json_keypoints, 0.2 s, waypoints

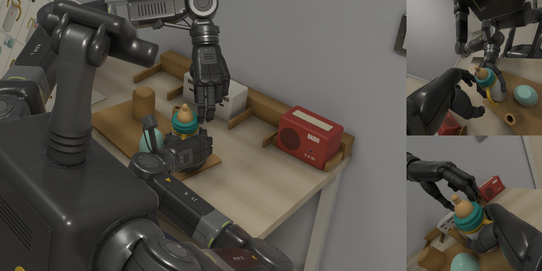R 478 216 78, 54 79 -29, 84 -55 6, 36, tips 13 18 124, 21 68 124, 5 72 125, -12 79 122, -28 82 109. L 507 202 146, 2 -2 -100, 49 87 -1, 63, tips 15 -9 124, 23 -89 125, 6 -85 125, -10 -40 66, -21 -39 60. Base. Camera -353 -722 957, 56 59 -57, 76 -65 7
{"right": {"points": [413.8, 121.2, 112.7, 454.6, 231.6, 76.0, 501.8, 200.7, 79.3], "thumb": [12.5, 18.4, 123.6], "index": [21.0, 68.3, 124.4], "middle": [4.7, 71.6, 125.0], "ring": [-12.0, 79.5, 121.9], "little": [-27.7, 81.7, 109.3]}, "left": {"points": [504.9, 205.1, 266.0, 527.5, 238.7, 145.6, 487.2, 166.1, 146.4], "thumb": [15.1, -8.7, 124.1], "index": [23.4, -88.8, 125.0], "middle": [6.1, -84.7, 125.3], "ring": [-9.6, -40.2, 66.4], "little": [-21.0, -38.8, 59.6]}, "base": [0.0, 0.0, 0.000]}

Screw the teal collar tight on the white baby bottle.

{"right": {"points": [417.6, 120.8, 112.9, 463.5, 227.4, 76.0, 498.3, 205.0, 77.8], "thumb": [13.6, 28.7, 122.5], "index": [20.2, 68.2, 124.4], "middle": [3.9, 67.3, 123.5], "ring": [-11.9, 76.3, 121.8], "little": [-28.2, 81.3, 109.4]}, "left": {"points": [503.4, 204.8, 265.5, 526.7, 240.4, 145.1, 484.1, 164.5, 145.9], "thumb": [15.2, -8.7, 124.2], "index": [27.1, -97.1, 124.1], "middle": [6.0, -85.0, 125.7], "ring": [-9.8, -40.0, 66.1], "little": [-21.4, -38.9, 59.9]}, "base": [0.0, 0.1, 0.000]}
